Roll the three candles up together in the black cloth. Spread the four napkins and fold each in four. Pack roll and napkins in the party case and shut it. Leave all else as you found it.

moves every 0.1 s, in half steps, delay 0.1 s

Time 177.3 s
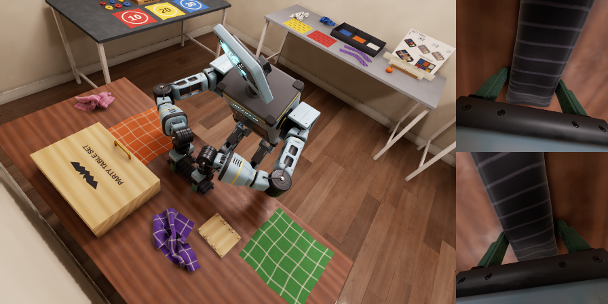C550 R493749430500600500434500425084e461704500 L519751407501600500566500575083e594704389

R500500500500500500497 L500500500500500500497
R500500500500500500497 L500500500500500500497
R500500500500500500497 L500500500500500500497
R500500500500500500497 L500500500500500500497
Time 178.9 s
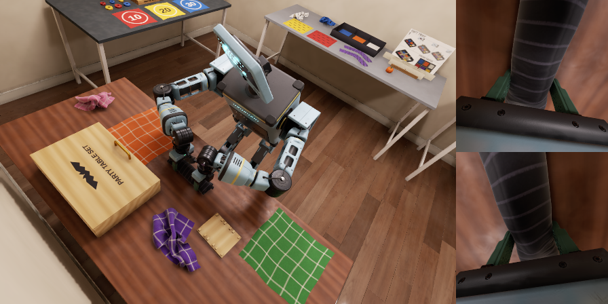C550 R493749430500600500434500425062e461704500 L519751407500600500566500575062e594704389

hold
R500502500500500500497 L499502497499500502497
hold
R500500500502500501497 L499502497500500500497
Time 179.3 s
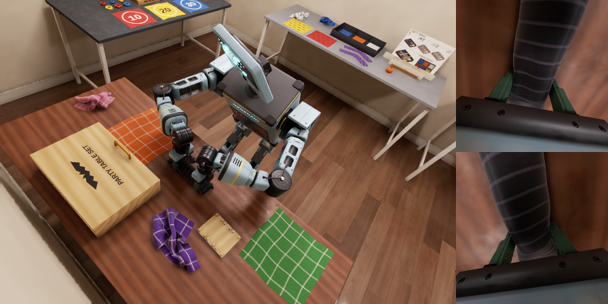C550 R493749430500600500434500425057e461704500 L519751407500600500566500575058e594704389

hold
R501502498500500500497 L498502499500500500497
L500500500499500502497
R500502500500500500497 L500502500499500502497
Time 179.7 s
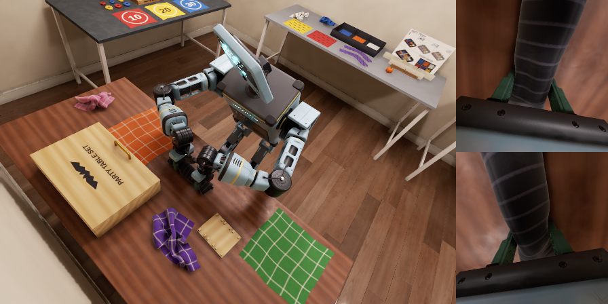C550 R493749430500600500434500425052e461704500 L519751407501600500566500575053e594704389

L500502500500500500497
R500502500500500500497 L500502500500500500497
L498502499500500500497
R499502497500500500497 L498502499500500500497
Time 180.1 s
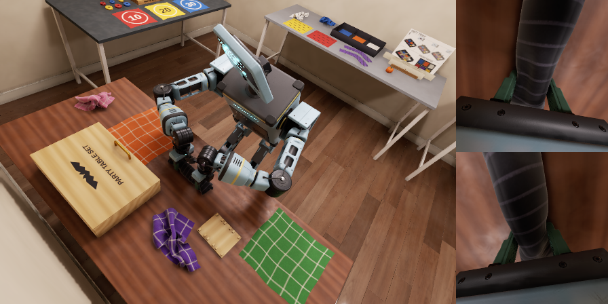C550 R493749430500600500434500425047e461704500 L519751407500600500566500575047e594704389

L498502499500500500497
R500502500500500500497 L498500499500500500497
R500500500
R500502500500500500497 L500502500499500502497
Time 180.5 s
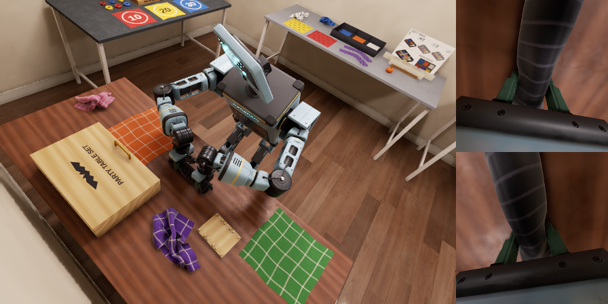C550 R493749430500600500434500425044e461704500 L519751407501600500566500575044e594704389

hold
R500502500500500500497 L500502500500500500497
R500500500500500500497 L500502500501500498497
R500502500500500500497 L500502500500500500497
